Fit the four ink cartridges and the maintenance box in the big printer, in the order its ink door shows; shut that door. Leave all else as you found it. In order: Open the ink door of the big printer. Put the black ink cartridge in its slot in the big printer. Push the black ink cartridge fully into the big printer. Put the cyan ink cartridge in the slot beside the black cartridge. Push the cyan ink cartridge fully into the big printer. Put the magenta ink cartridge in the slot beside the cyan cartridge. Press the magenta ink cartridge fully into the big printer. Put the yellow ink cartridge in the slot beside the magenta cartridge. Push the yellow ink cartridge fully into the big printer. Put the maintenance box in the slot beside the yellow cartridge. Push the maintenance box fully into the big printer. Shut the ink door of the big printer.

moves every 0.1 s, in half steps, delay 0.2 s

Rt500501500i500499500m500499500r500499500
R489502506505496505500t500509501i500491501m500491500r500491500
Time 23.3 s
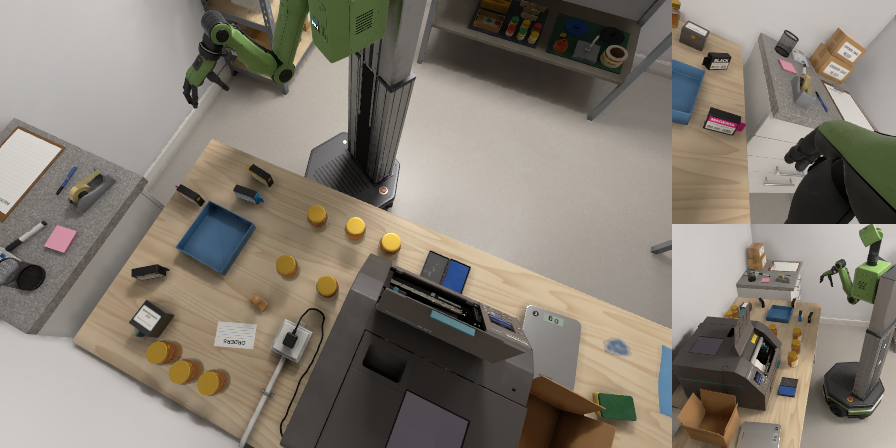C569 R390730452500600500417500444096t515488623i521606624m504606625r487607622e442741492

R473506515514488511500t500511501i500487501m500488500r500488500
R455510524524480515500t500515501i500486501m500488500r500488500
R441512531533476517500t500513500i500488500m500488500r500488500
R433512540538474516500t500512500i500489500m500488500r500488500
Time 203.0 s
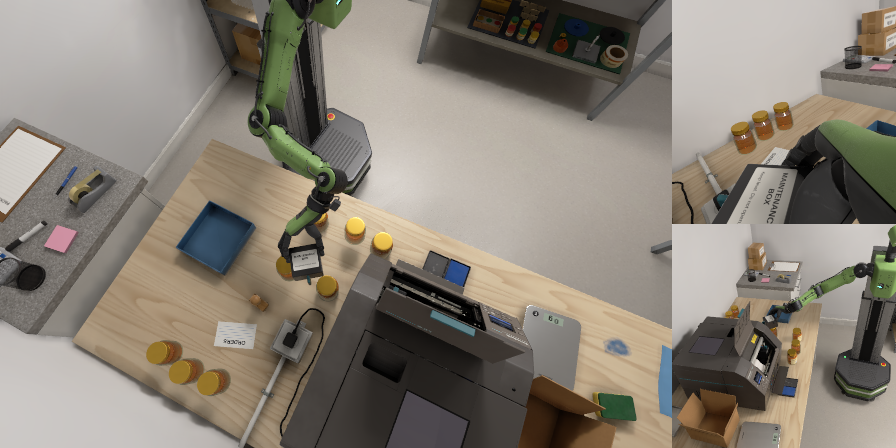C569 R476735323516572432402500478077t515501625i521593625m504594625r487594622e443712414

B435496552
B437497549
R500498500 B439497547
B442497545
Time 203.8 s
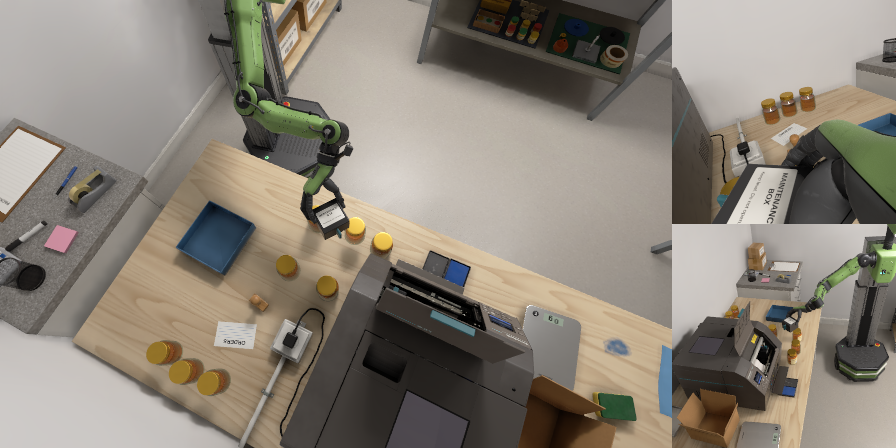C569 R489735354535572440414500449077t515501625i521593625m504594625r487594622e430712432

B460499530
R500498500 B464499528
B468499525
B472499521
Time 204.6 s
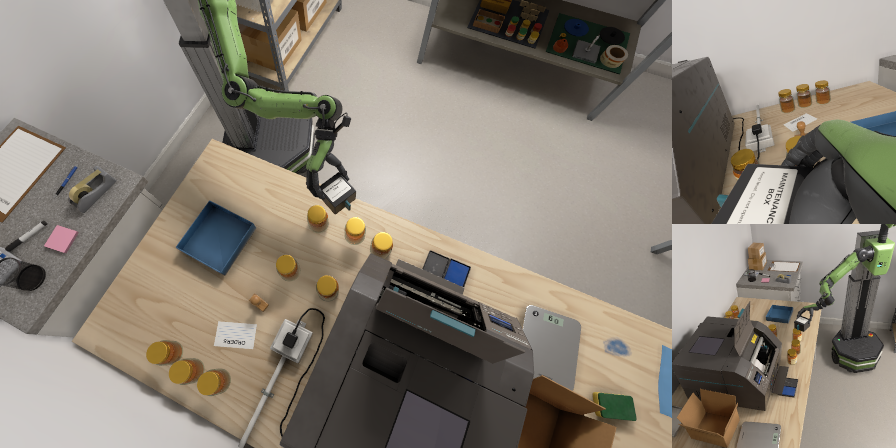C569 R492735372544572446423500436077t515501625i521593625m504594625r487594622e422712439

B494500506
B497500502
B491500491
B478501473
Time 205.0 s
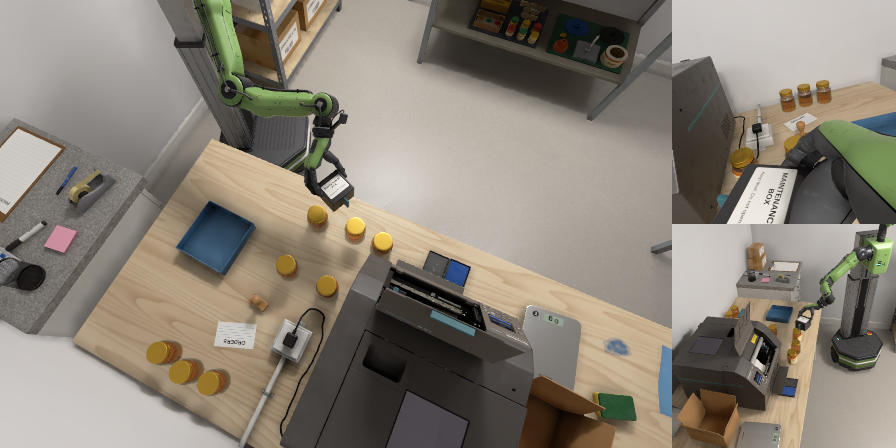C569 R491735374546572447424500435077t515501625i521593625m504594625r487594622e419712440

R490494500 B465502453
R482492498 B456503439
B450503433
B449503433
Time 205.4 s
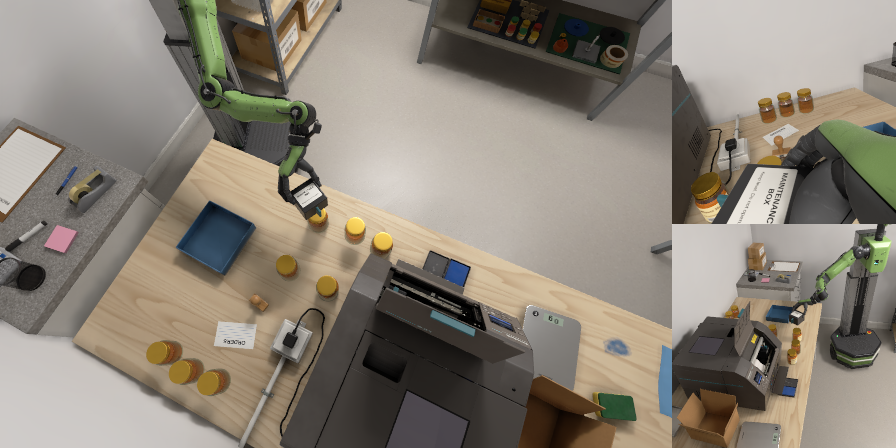C569 R456736363539572442417500444078t515501625i521593625m504594625r487594622e392712437

R503496505500500500500 B454503438
B462503447
Rt502546492i499472498m501488499 B473502463
R506498501 B486501483
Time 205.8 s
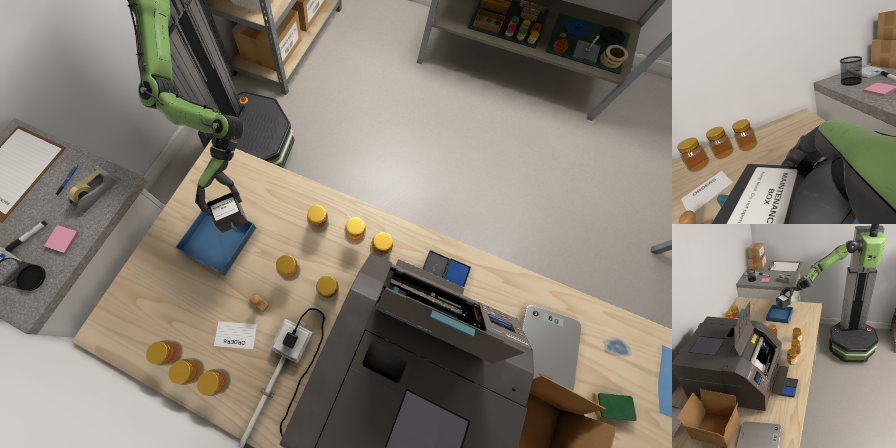C569 R399735356528572436408500461077t515501625i521593625m504594625r487594622e351712440

R512498502
hold
hold
R495496503
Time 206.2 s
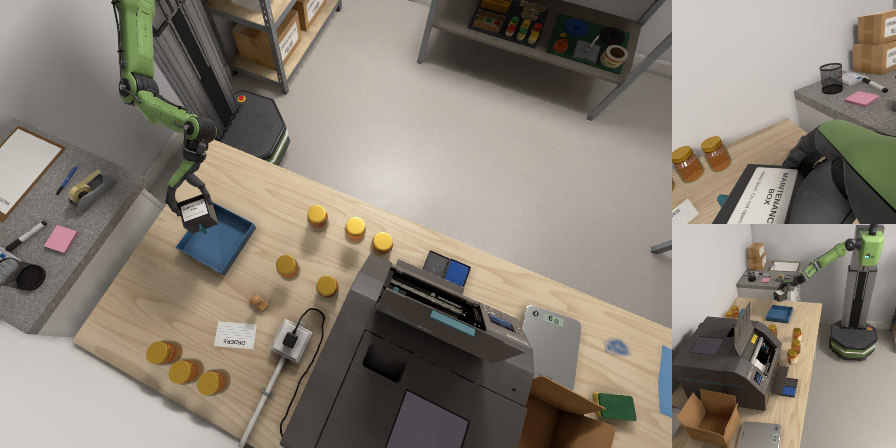C569 R391736355526572435407500463077t515501624i520593625m504594625r487594622e344712441

hold
hold
hold
hold
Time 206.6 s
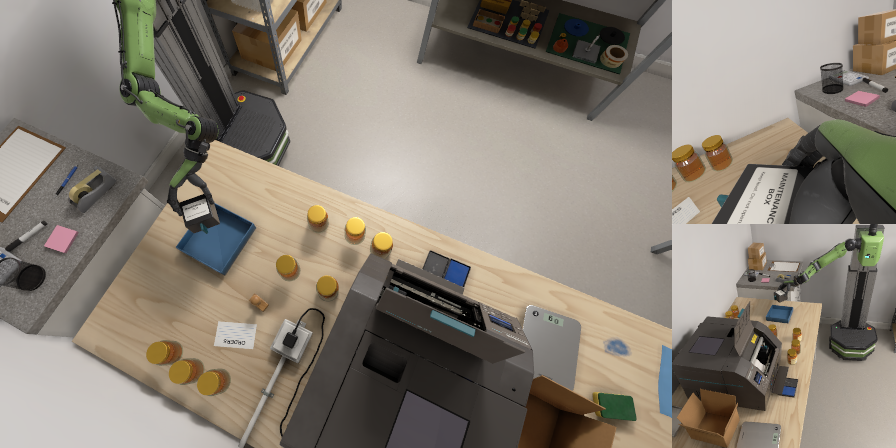C569 R391735356526572435407500463077t515501624i520593625m504594625r487594622e344712441

hold
R522514511500486500500 B500500500
R549534522502472502500
R569548534502460502500
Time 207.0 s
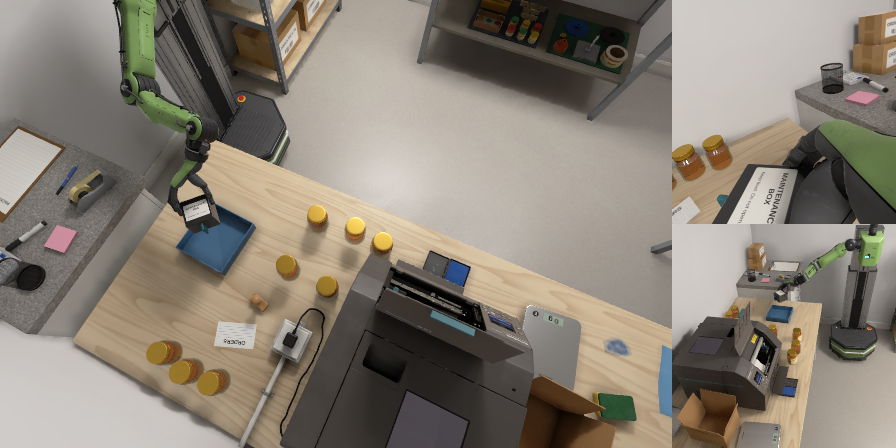C569 R391736356526572436407500462077t515501624i520593625m504594625r487594622e344712441

R577554542502454502500
R580556550502452500500
R578554558502452500500
R577552566500452498500
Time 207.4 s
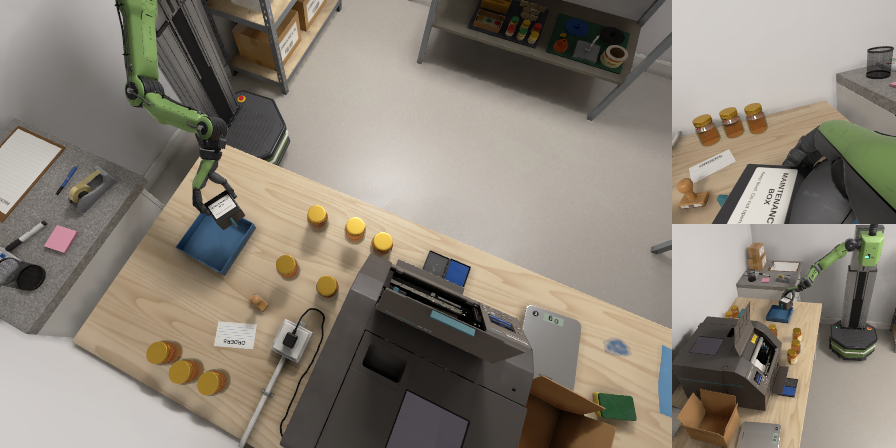C569 R407747364543574448423499436077t515501624i520593625m504594625r487594622e344718445

R574550570498454498500
R569546575499454496500
R564540580497456495500
R554534576497462493500
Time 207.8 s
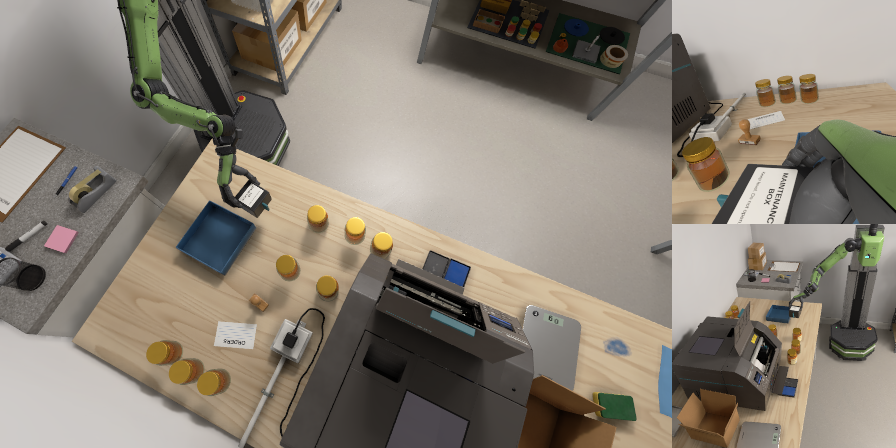C569 R425760380561573468454500411077t515501624i520593625m504594625r487594622e342728453

R543526570497466493500
R533520560497472495500
R524514545499480496500
R513506525499490496500
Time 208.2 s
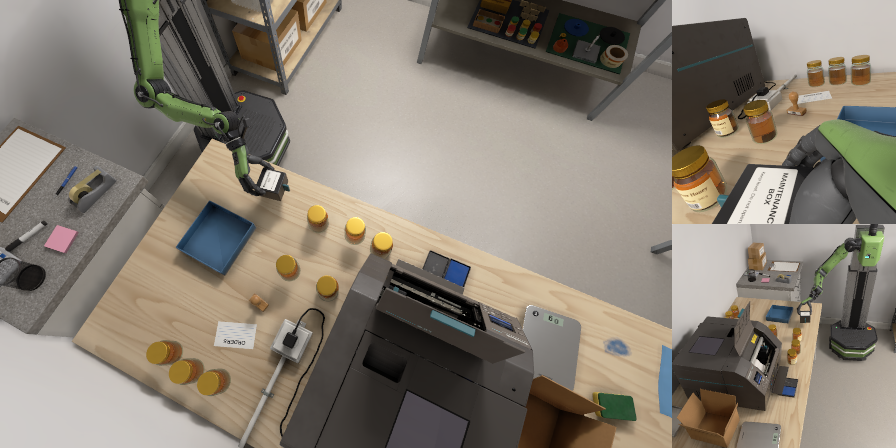C569 R435766395569570484478499402077t515501624i520593625m504594625r487594622e340733458

hold
hold
R500498502500500500500
hold
R500502502
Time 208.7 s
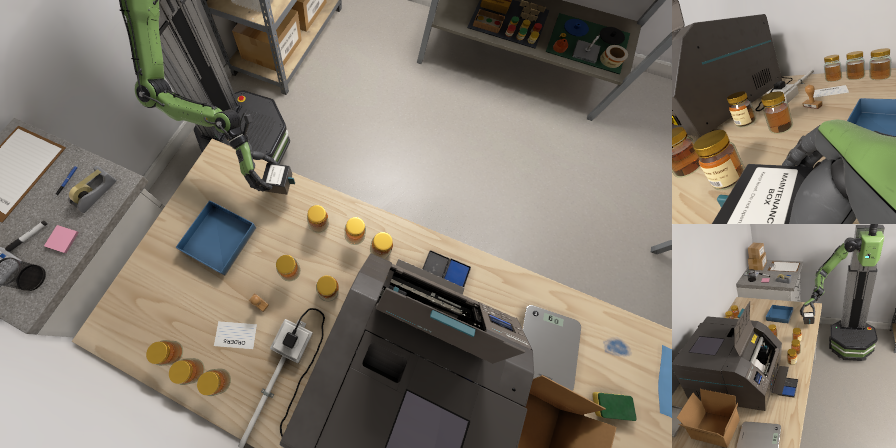C569 R437767399571569487483499402077t515501624i520593625m504594625r487594622e339734460

R500520500500498500500
R500540498502494500500
R500542500500494500500
R500534500500494500500
R498522500
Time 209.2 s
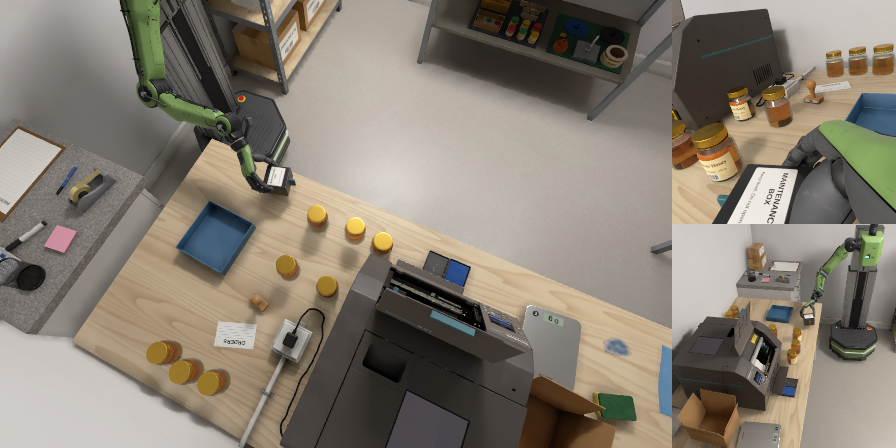C569 R437773398571569489485500401077t515501624i520593625m504594625r487594622e340736462

R498516502500498500500
R500512502500498500500
R500512500
R500506500
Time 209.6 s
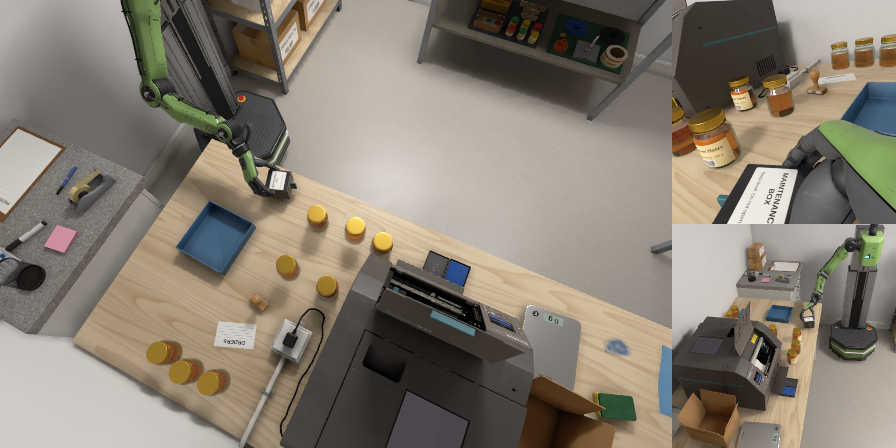C569 R437778398571569491488500401077t515501624i520593625m504594625r487594622e341737463

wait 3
R500500502t501535497i500479500m500491500r501494501
Rt500512500i500493500m500497500r500498500
Rt500499500i500501500m500501500r500501500
Rt500498500i500502500m500502500r500502500
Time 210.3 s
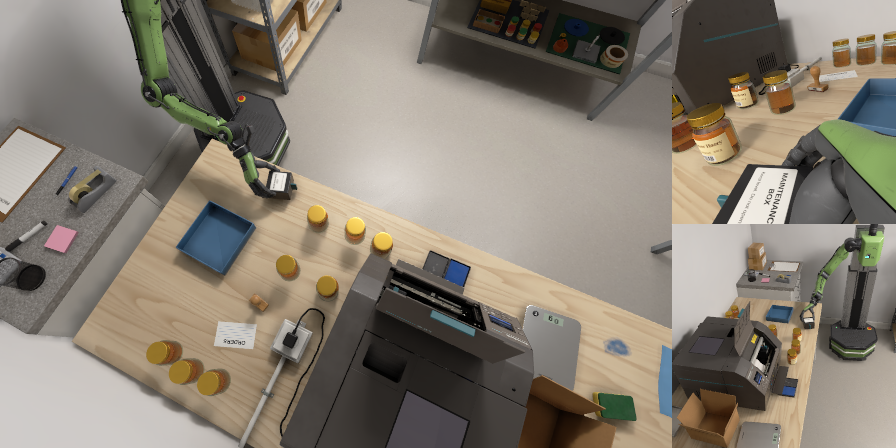C569 R437780398571570492488500401078t515501624i521593625m504594625r487594622e342738463

Rt500497500i500503500m500503500r500503500
Rt500497500i500504500m500504500r500504500
Rt501490499i500507500m500510500r500510500
Ri500506500
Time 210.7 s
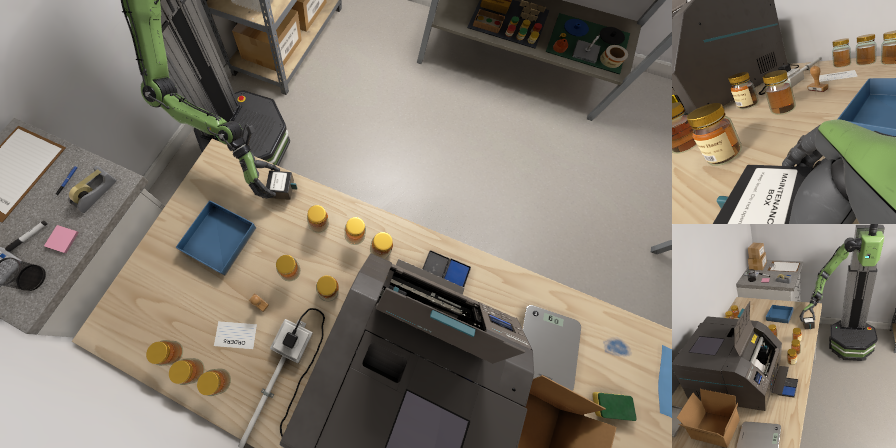C569 R437780399571569492488500401086t514496624i521597625m504598625r487598622e342738463

Ri500506499
Rr501502500
hold
hold
hold
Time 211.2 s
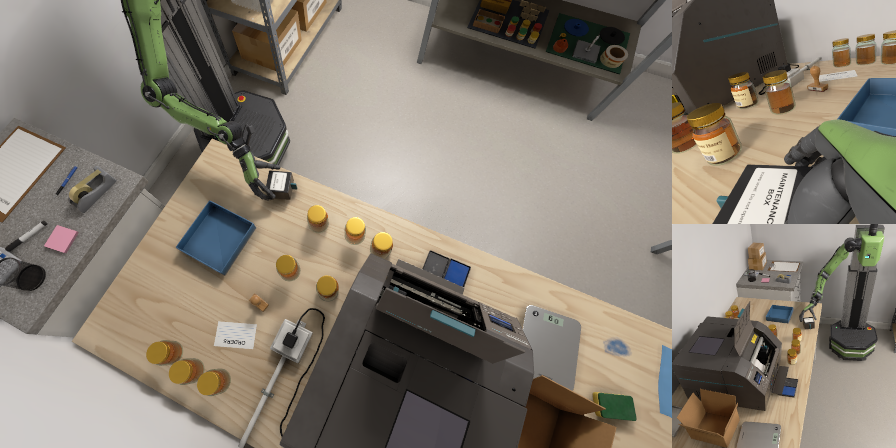C569 R437780399571569492488500401096t515487623i521606624m504606625r488607622e342738463

hold
R484480501498500500500
R465458501496502499500
R457444500496504499500
R455438501494504499500
R447428508494504501500
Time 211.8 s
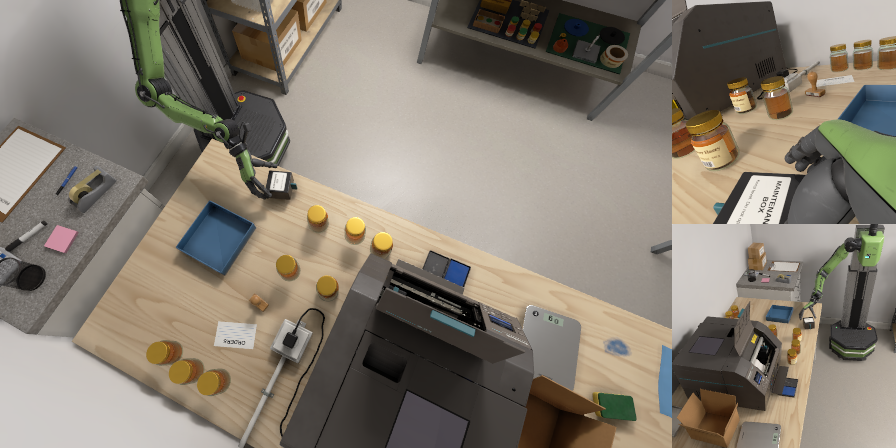C569 R434775398572569490488499401096t515487623i521606624m504606625r488607622e336735461

R439422519495508505500
R427438528495516515500
R415460536493522523500
R412468542491526527500
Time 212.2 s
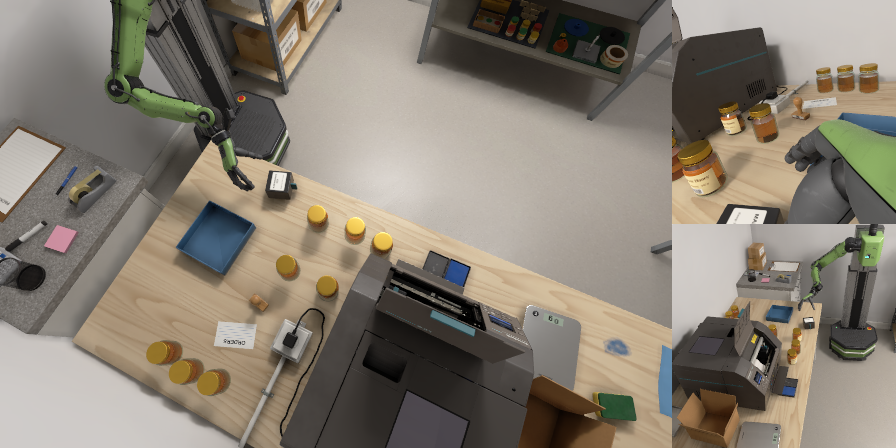C569 R420758401569570483482494402096t515487623i521606624m504606625r488607622e319713448

R416468545489526526500
R424468544487522524500
R435468540486518520500
R448472535489514516500
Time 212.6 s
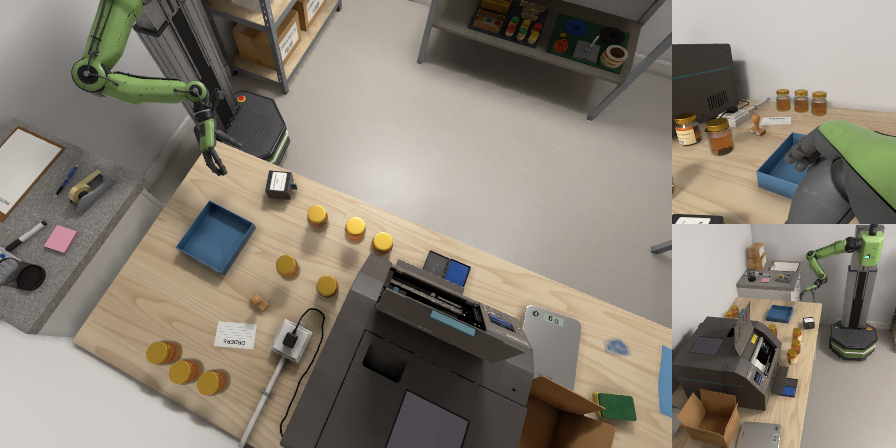C569 R401751409550580466467482407096t515487623i521606624m504606625r488607622e316695441

R460476527491510513500
R477486514495506507500
hold
hold
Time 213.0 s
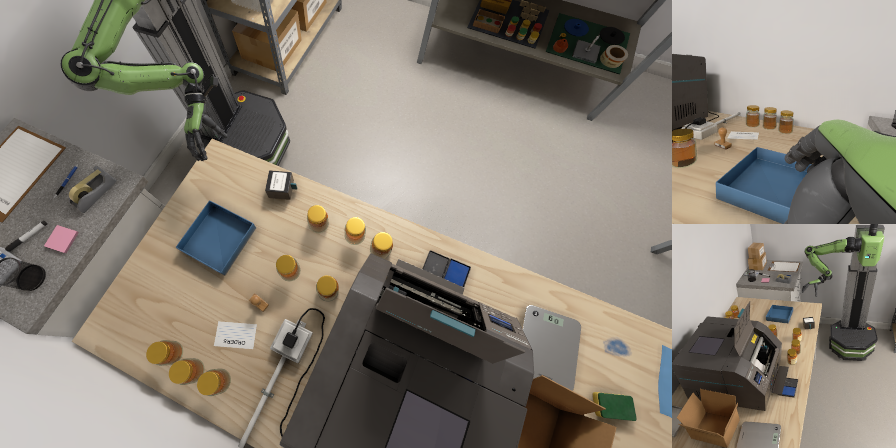C569 R391745415539581456461471413096t515487623i521606624m504606625r488607622e317688438

hold
hold
hold
B501500501
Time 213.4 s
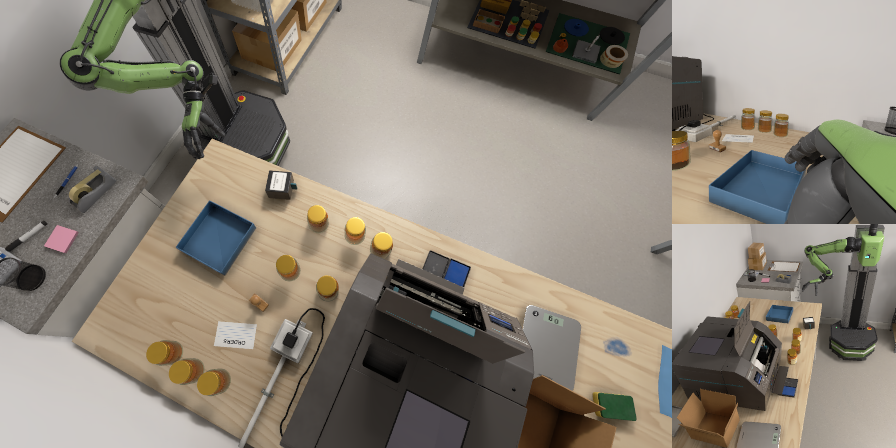C569 R390745415538581455461470413096t515487623i521606624m504606625r488607622e317688438

B506500503
B513500507
B520500510
B527500514
B533500517
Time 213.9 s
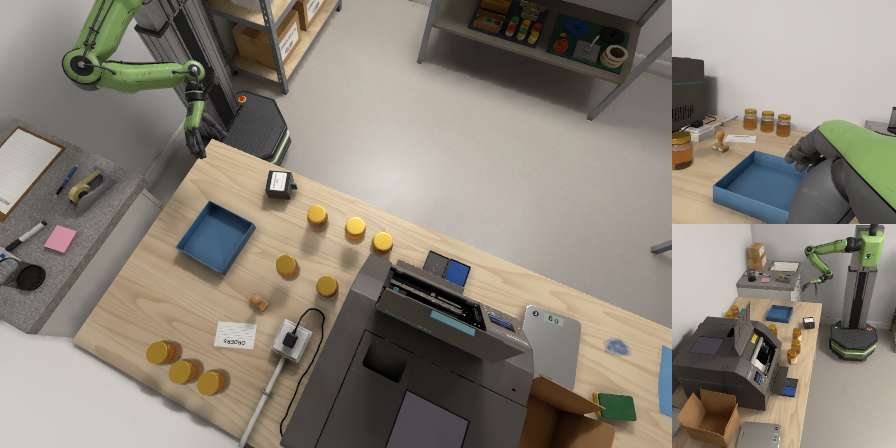C569 R395745415539581456462470412096t515487623i521606624m504606625r488607622e324688436

R502500500 B539501520
B544501523
R504500501 B550501525
B555501527
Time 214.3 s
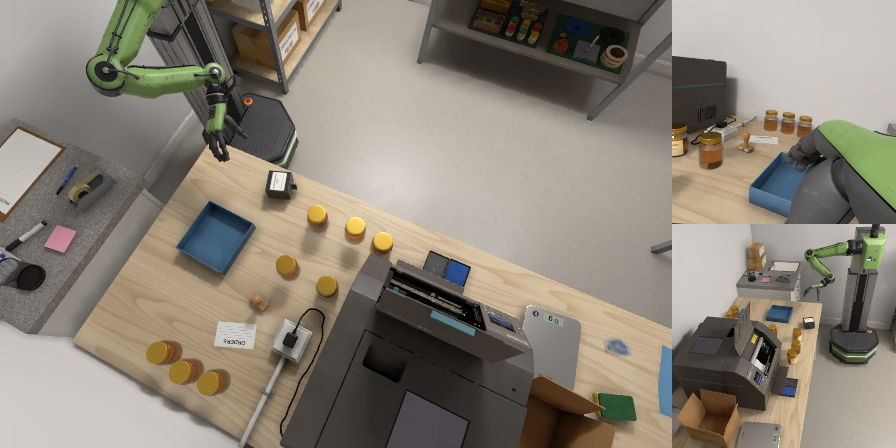C569 R418745413541581458467471410096t515487623i521606624m504606625r488607622e347688430

B559502530
B562502532
B566502533
B569502534
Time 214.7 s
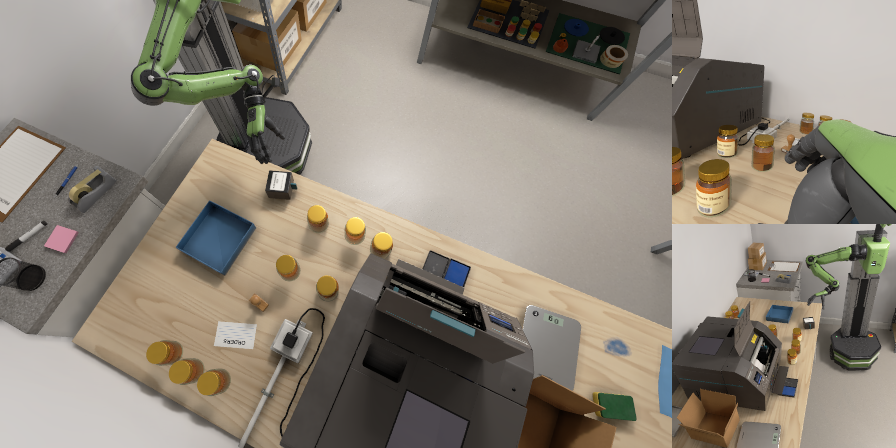C569 R449745412544581461474471408096t515487623i521606624m504606625r488607622e373688424

B571502536
B572503537
B573503538
B573503536
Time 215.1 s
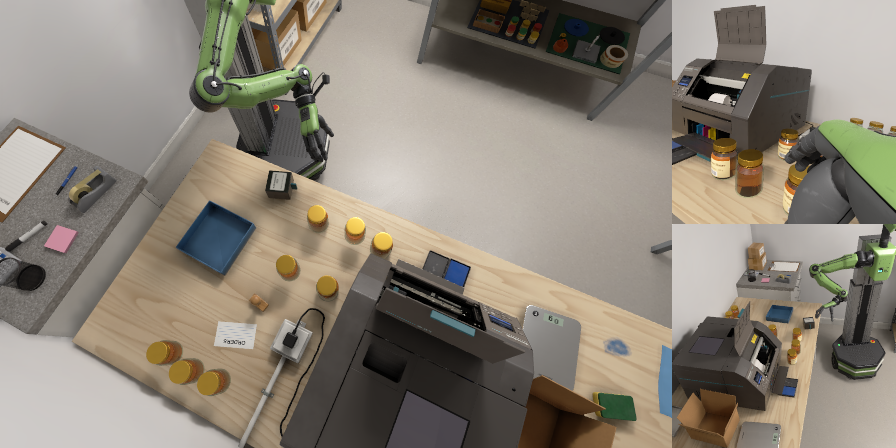C569 R492745414548581466483471406096t515487623i521606624m504606625r488607622e415688419

B572502535
B571502535
B569503535
B567503535
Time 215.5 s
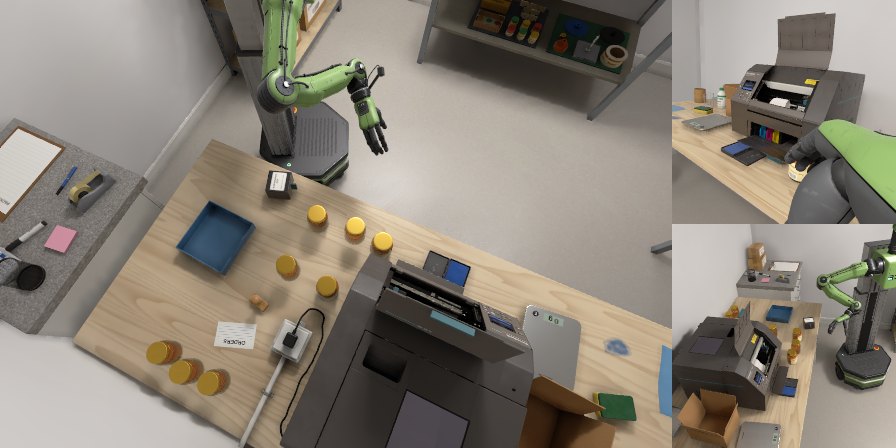C569 R543745423552581472495471405096t515487623i521606624m504606625r488607622e472688419

B564502531
B560502528
B555502528
B551502526
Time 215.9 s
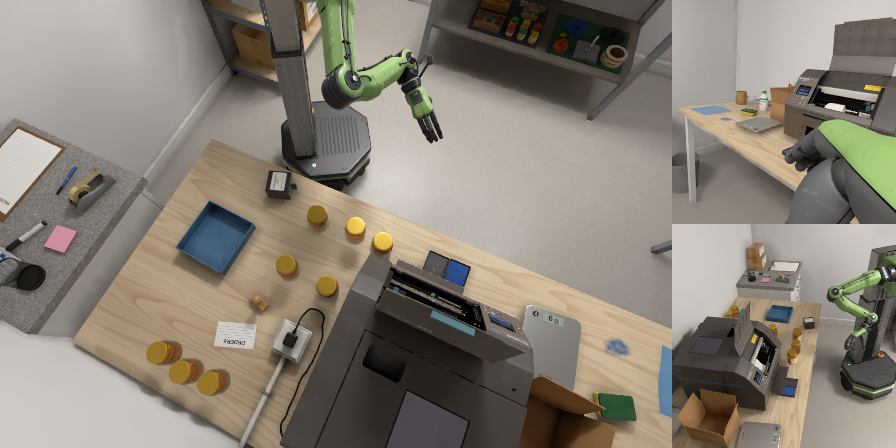C569 R580745434554581477504471405096t515487623i521606624m504606625r488607622e503688422

B546501522
B541501519
B534501517
R496498499 B528501514
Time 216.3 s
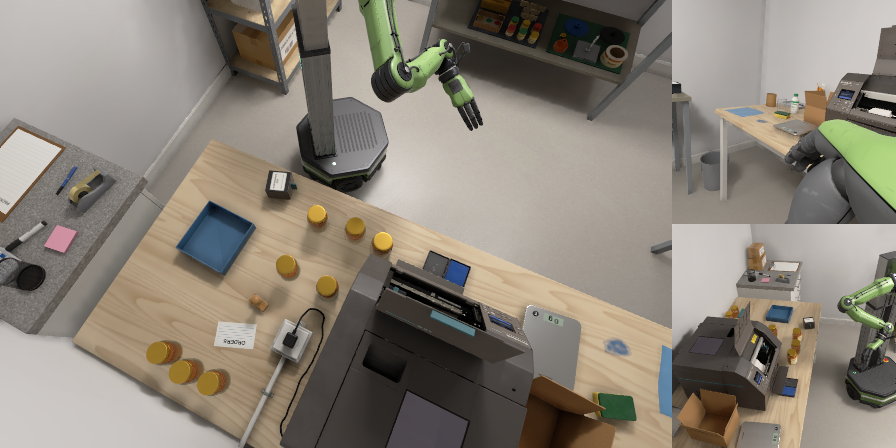C569 R614745448556581482513471405096t515487623i521606624m504606625r488607622e541688429

B522501510
B515501506
B508500504
B503500502
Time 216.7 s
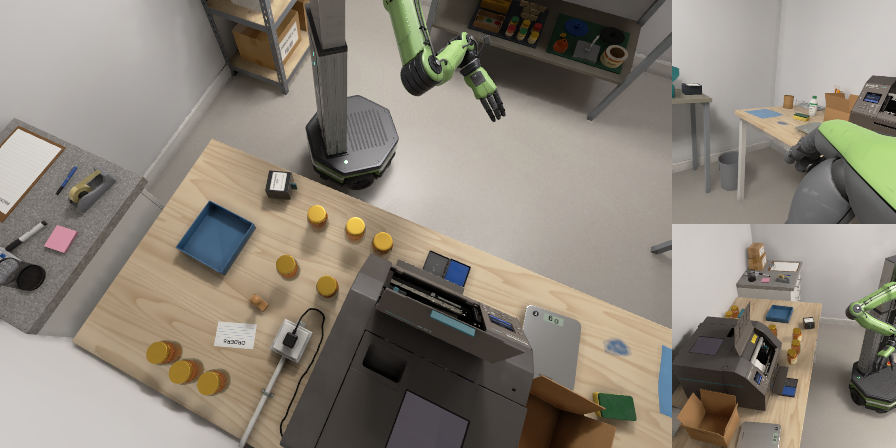C569 R628745454556581484516470406096t515487623i521606624m504606625r488607622e554688432

B503500499
B507500494
B512500487
B516500481
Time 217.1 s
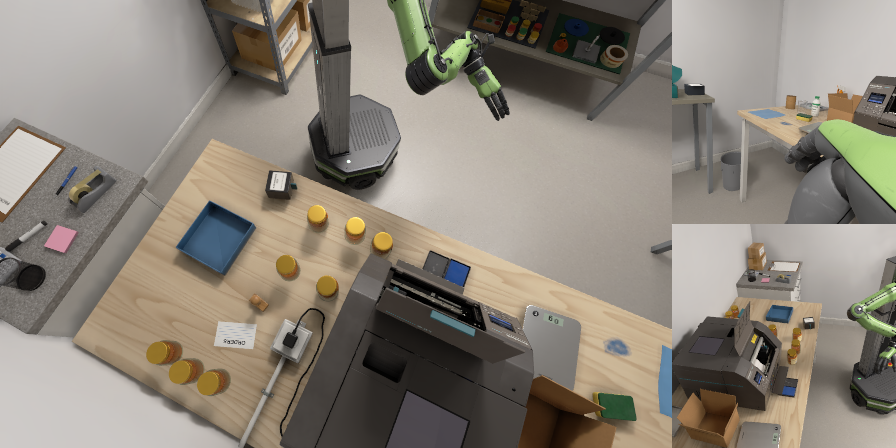C569 R630745455556581484516470406096t515487623i521606624m504606625r488607622e556688433

B520500475
R498500500 B525500470
B529499465
B533499460
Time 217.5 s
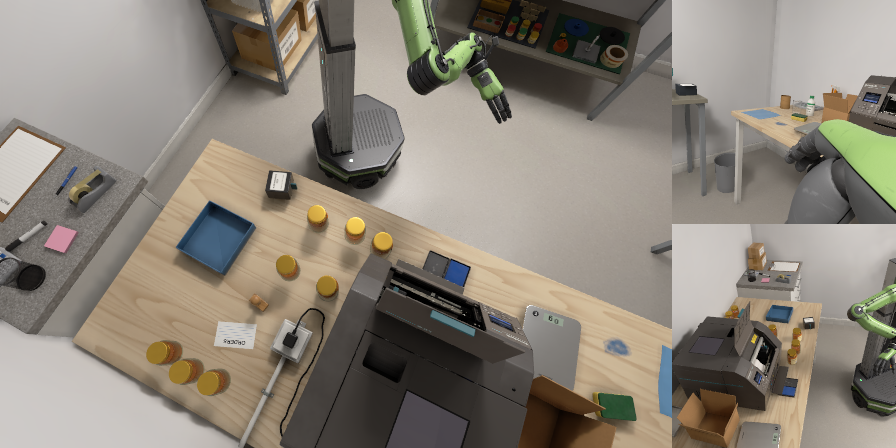C569 R632745450555581481511470405096t515487623i521606624m504606625r488607622e557688432

B536499456
B540498452
B543498446
B547497444
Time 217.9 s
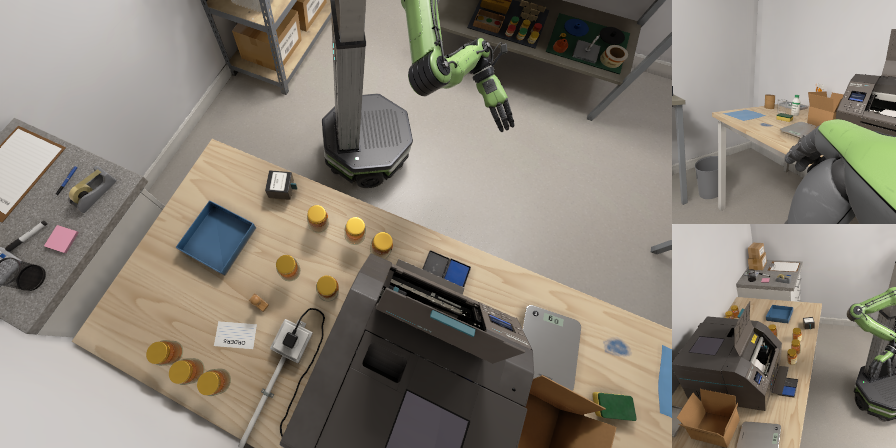C569 R634745440553581475500470404096t515487623i521606624m504606625r488607622e558688431

R500502498 B550497441
B554496437
B556496435
R500500500500502500500 B559496432
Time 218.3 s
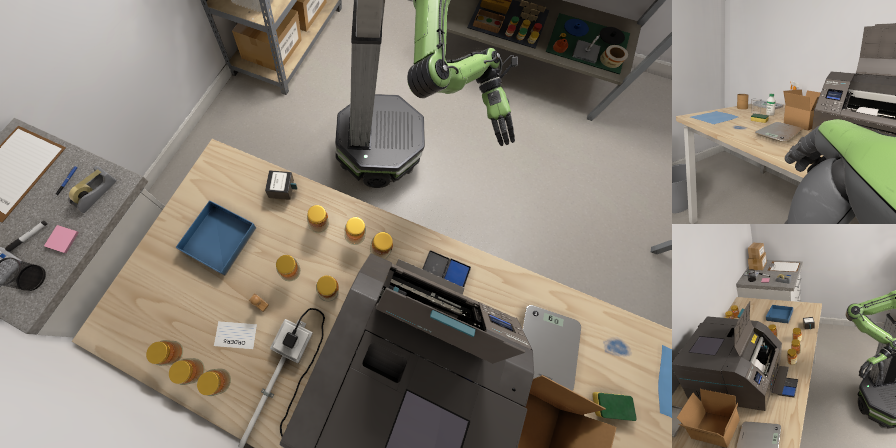C569 R634745427549581467486470406096t515487623i521606624m504606625r488607622e557688429

B562495431
R500500500 B565495427
B566495427
B568495425
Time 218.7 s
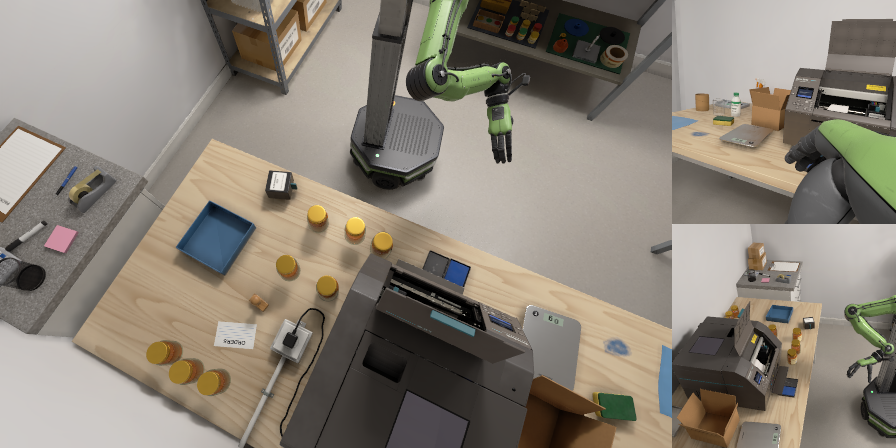C569 R631745409541581458466471411096t515487623i521606624m504606625r488607622e556689427

B570494422
B572494420
B573494420
B574494419
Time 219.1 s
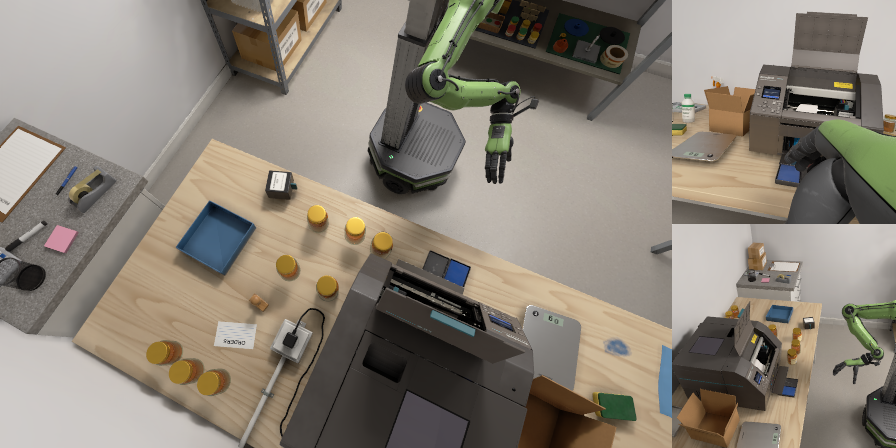C569 R624745389530581450447470421096t515487623i521606624m504606625r488607622e555688424

B574493417
R498500500 B575493416
B576493417
B576493418
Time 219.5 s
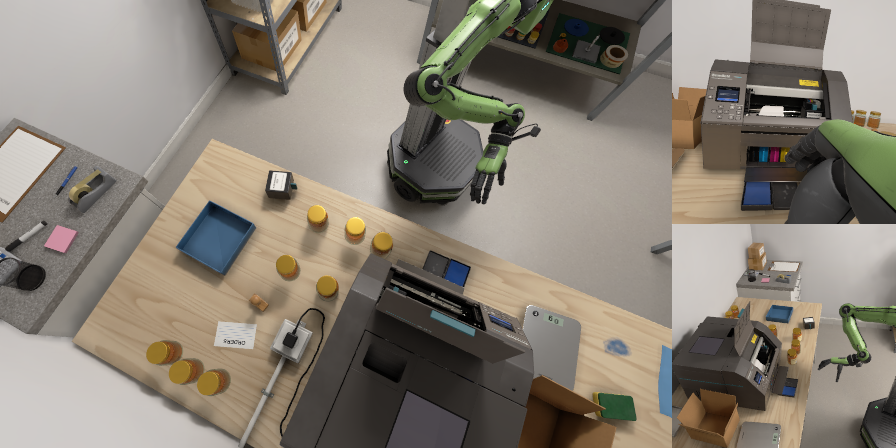C569 R609745368514581443426470439096t515487623i521606624m504606625r488607622e553688421

B575493417
B575493418
B574493419
B573494420
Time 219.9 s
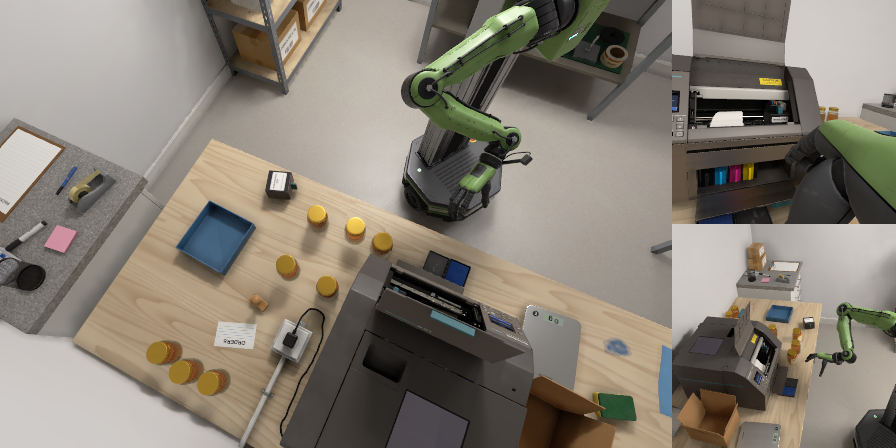C569 R591745353499581441413470460096t515487623i521606624m504606625r488607622e550688418

B572494421
B571494423
B570494425
B568495428
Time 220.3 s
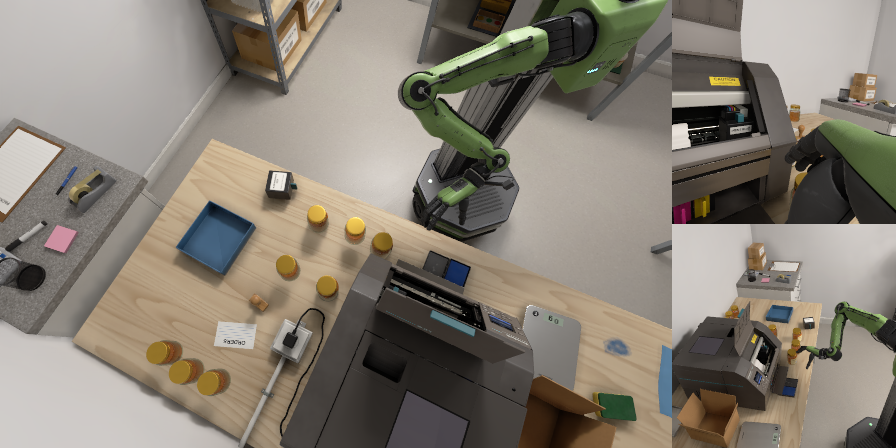C569 R573745345486581443406470481096t515487623i521606624m504606625r488607622e548688417

B566495430
B563495432
B561496435
B559496439
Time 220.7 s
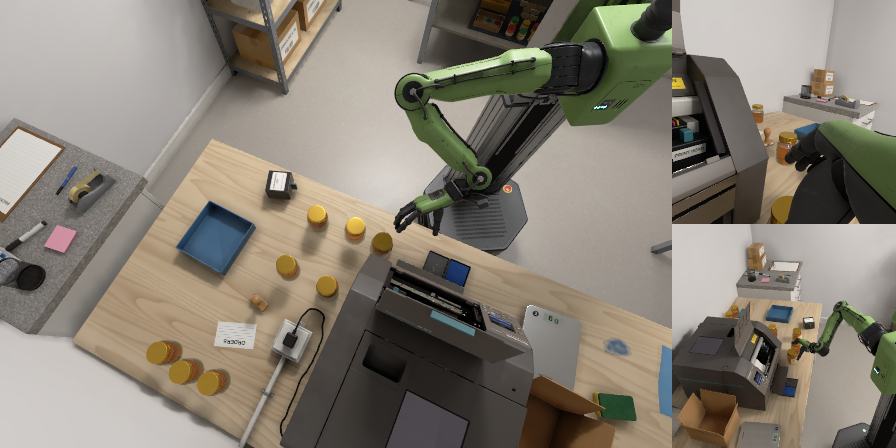C569 R549745340471581449405470506096t515487623i521606624m504606625r488607622e544688417

B556496441
B553497444
R500500500 B550497450
B547498453
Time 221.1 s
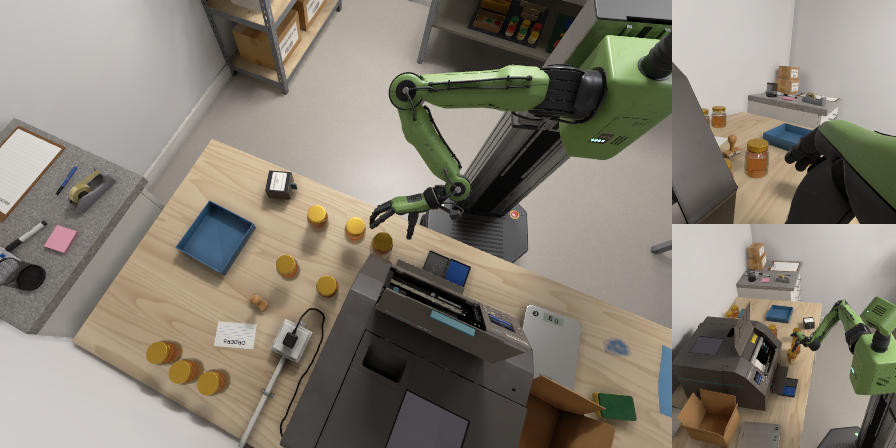C569 R533745341463581455407470523096t515487623i521606624m504606625r488607622e542688417

B543498456
B539498460
B536499463
B533499469
